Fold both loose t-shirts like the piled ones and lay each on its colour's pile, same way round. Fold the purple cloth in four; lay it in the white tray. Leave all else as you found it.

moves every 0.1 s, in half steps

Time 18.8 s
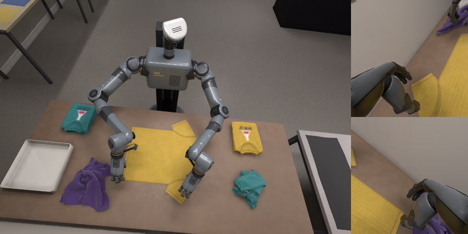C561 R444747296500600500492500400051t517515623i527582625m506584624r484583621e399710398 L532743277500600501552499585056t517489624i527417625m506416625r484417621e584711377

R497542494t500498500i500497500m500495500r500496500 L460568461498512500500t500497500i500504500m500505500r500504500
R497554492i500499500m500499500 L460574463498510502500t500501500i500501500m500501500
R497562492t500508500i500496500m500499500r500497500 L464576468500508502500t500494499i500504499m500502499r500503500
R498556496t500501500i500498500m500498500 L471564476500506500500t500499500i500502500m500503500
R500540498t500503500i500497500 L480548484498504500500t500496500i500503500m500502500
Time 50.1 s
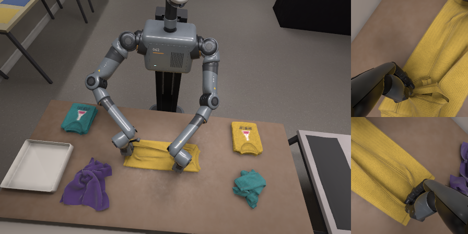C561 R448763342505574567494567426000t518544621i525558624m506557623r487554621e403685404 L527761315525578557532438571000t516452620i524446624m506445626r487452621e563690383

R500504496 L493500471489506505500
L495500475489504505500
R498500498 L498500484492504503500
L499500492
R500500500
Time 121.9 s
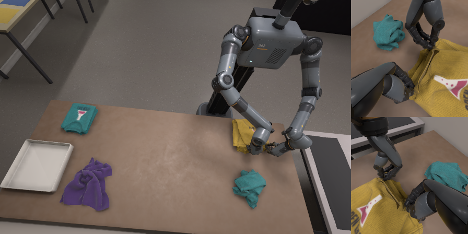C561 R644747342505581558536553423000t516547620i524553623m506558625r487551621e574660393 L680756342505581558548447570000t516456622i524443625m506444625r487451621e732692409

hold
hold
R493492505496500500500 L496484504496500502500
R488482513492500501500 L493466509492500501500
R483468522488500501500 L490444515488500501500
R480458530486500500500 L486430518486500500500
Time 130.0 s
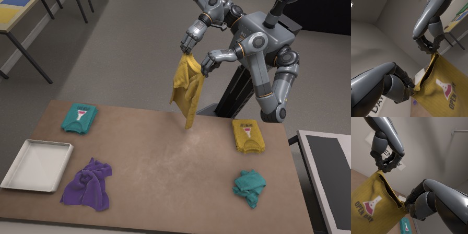C561 R526634416463591479450462422000t516547620i524553623m506558625r487551621e538614535 L544634384464591479592538504000t517456622i524443625m506444625r487451621e631663350

R500500500 B504500428
B504500432
B504500438
L502500498 B503500444
B503500451
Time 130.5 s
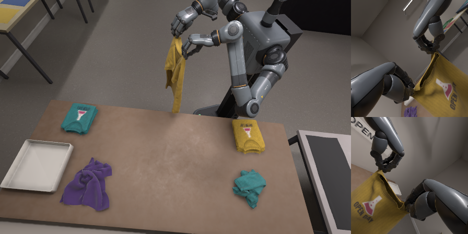C561 R514634449459591489432462438000t515547620i524553623m506558625r487551621e554614559 L523635413460591489590538480000t517456622i524443625m506444625r487451621e601663357

B502500458
R502500496 B502500465
B502500473
L502498496 B501500480
B500500488
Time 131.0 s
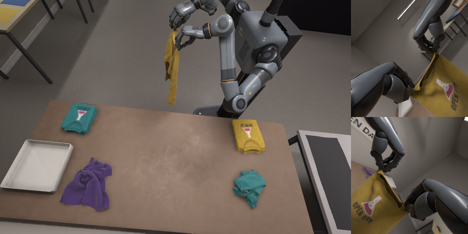C561 R511634463458591494425462446000t515547620i524553623m506558625r487551621e565614569 L516634426459591493588538470000t517456622i524443625m506444625r487451621e586663363

R500498496e502492498 L502500496 B501500496
B508500500
B519500501
B531500500
B541500499
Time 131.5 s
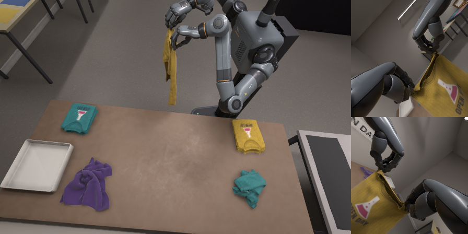C561 R506633462457590494425461446000t515547620i524553623m506558625r487551621e558613568 L511634425458590493587539470000t517456622i524443625m506444625r487451621e579663361

B550500498
B557500498
B561500498
B561500499
B560500499
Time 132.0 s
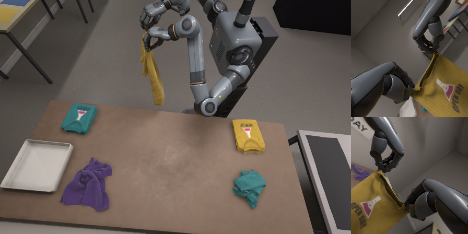C561 R471634456458591494425462446000t515547620i524553623m506558625r487551621e529613563 L476635419458591494588538470000t517456622i524443625m506444625r487451621e548663357

L502498500500498500500 B556500499
B548500499
B539500500
B528500500
B516500500
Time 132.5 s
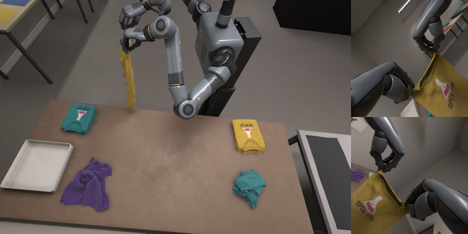C561 R449635453458591494425462446000t515547620i524553623m506558625r487551621e505613559 L454635416459591493588538471000t517456622i524443625m506444625r487451621e524663353

B505500502
B500500508
B500500516
B501500525
R496502496 B501500533
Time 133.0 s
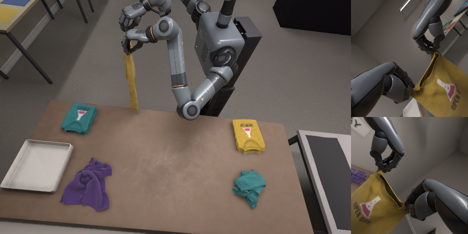C561 R450634447458590492428461443000t515547620i524553623m506558625r487551621e500613556 L457634410459591491589538475000t517456622i524443625m506444625r487451621e527663351

B502500540
R500500496 L500500496 B502500547
B503500552
L506498499 B503500558
B503500563
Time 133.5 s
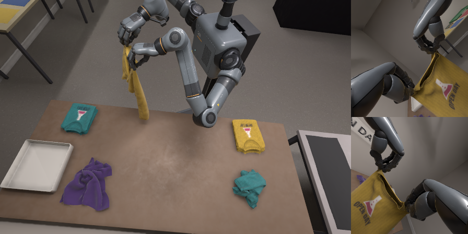C561 R453634421461591484440462430000t515547620i524553623m506558625r487551621e483613539 L467634386461591484592538492000t517456622i524443625m506444625r487451621e546663342

R500500498500498500500 B503500568
B504500573
B504500577
B504500580
B504500583
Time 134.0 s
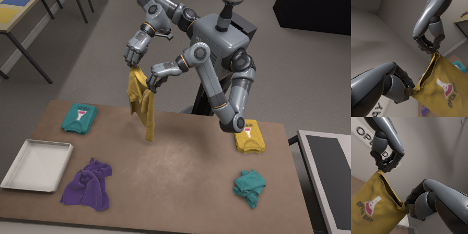C561 R465634389466591475460462417000t516547620i524553623m506558625r487551621e464613509 L487634359467591475591538515000t517456621i524443625m506444625r487451621e578663336

B504500585
L502500500 B504500585
B505500584
R502500500 B505500584
B504500582
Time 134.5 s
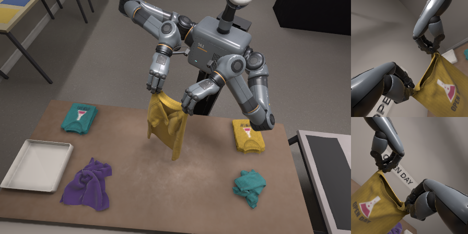C561 R491634355476591465487462409000t516547620i524553623m506558625r487551621e452613468 L521635334476591466582538543000t516456621i524444625m506444625r487451621e615663339

B504500580
B504500577
B504500573
R500498502 B503500568
B503500563
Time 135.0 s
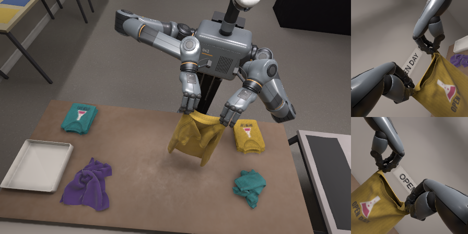C561 R522634333486591460513462409000t516547620i524553623m506558625r487551621e453613431 L557635321486591460567538564000t516456621i524444625m506444625r487451621e645663352

R498498502 B503500557
B503500551
R498500502 B502500544
R498500502 B502500536
L498498502 B502500528
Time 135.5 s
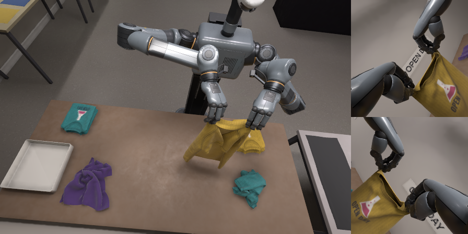C561 R546634324494591458531462413000t516547620i524553623m506558625r487551621e459613408 L583634318494591458553538576000t516456621i524444625m506444625r487451621e662663365

L496498502 B501500521
B501500513
R496498502
L498500500
hold
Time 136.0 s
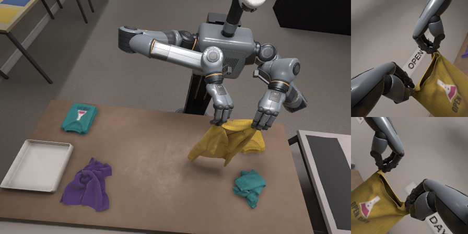C561 R550634323495591458533462414000t516547620i524553623m506558625r487551621e461613403 L587634318496591458551538577000t516456621i524444625m506444625r487451621e666663368

hold
hold
hold
hold
hold
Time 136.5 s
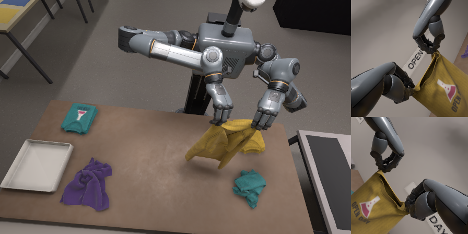C561 R550634323495591458533462414000t516547620i524553623m506558625r487551621e461613403 L587634318496591458551538577000t516456621i524444625m506444625r487451621e666663368

hold
hold
hold
hold
hold
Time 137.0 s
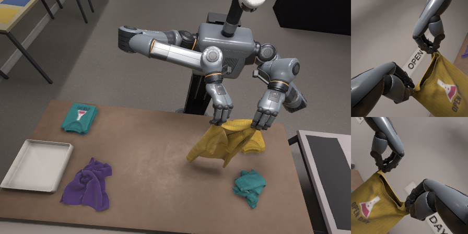C561 R550634323495591458533462414000t516547620i524553623m506558625r487551621e461613403 L587634318496591458551538577000t516456621i524444625m506444625r487451621e666663368

hold
hold
hold
hold
hold
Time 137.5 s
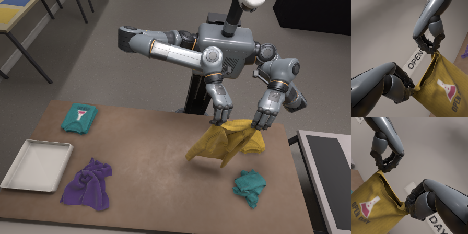C561 R550634323495591458533462414000t516547620i524553623m506558625r487551621e461613403 L587634318496591458551538577000t516456621i524444625m506444625r487451621e666663368

hold
hold
hold
hold
hold
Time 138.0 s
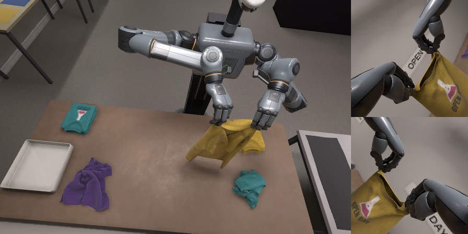C561 R550634323495591458533462414000t516547620i524553623m506558625r487551621e461613403 L587634318496591458551538577000t516456621i524444625m506444625r487451621e666663368

hold
hold
hold
hold
hold
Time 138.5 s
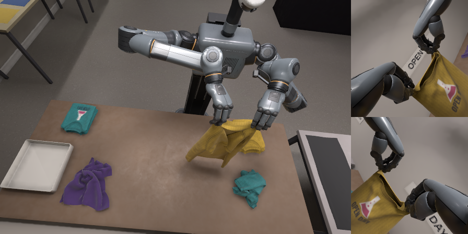C561 R550634323495591458533462414000t516547620i524553623m506558625r487551621e461613403 L587634318496591458551538577000t516456621i524444625m506444625r487451621e666663368

hold
hold
hold
hold
hold
hold
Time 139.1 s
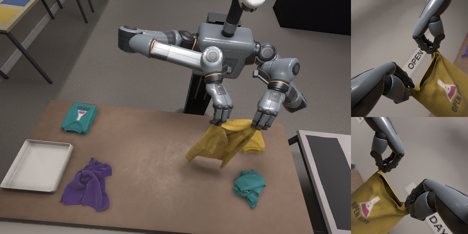C561 R550634323495591458533462414000t516547620i524553623m506558625r487551621e461613403 L587634318496591458551538577000t516456621i524444625m506444625r487451621e666663368

R495500475 L495500477
R488500448 L488500448
R482502417 L481502419
R476504396500498500500 L477502401
R476506394e520510466 L478504399500498500500
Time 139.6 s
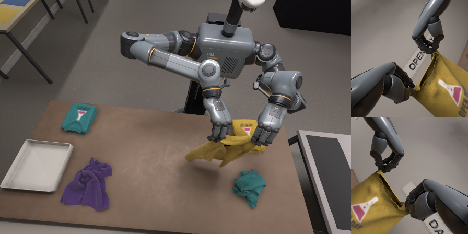C561 R546635304496591458534462414000t516547620i524553623m506558625r487551621e464615397 L583635300496591459551537578000t516456621i524444625m506444625r487451621e661661364

R477504403 L479504407
R482502415 L482504417
R485504424498498500500 L485504426
R486508432 L486508432498498502500
R485510436 L487508438
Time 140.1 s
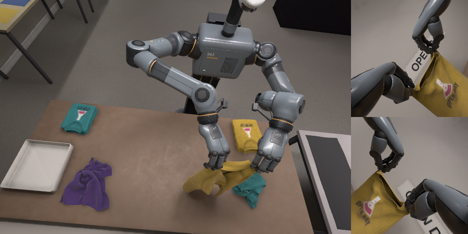C561 R541636282496591458535462414000t516547620i524553623m506558625r487551621e470618388 L578637279497591459549537579000t516456621i524444625m506444625r487451621e652656359

R488512444e521504478 L488510446
R491512453498498500500 L491512455
R496514465 L494516463
R497524473 L497524471
R499540478 L499540478498498502500
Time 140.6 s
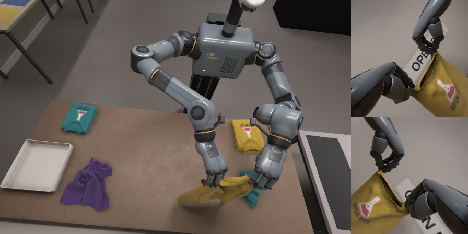C561 R539642271497591458536462415000t516547620i524553623m506558625r487551621e475620383 L576642268497591458549538578000t516456621i524444625m506444625r487451621e647655358

R498554480500500500500 L498554482
R499554490 L497554490500500500500
R500544500502500500500 L500546500502500500500
R500534514 L502532514502500500500
R503528529502500500500 L503526529502500500500
